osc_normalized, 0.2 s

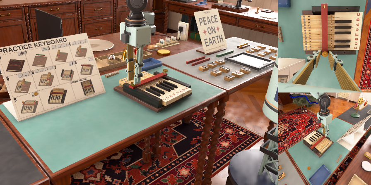R 686 -486 111, 0 0 -100, 9 100 0, 36. Base. Camera 1451 386 624, -60 -66 -45, -75 66 3

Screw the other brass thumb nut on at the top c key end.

[-0.160, -0.062, 0.096, -0.002, -0.001, 0.342, 0.59, 0.000, 0.000, 0.000]
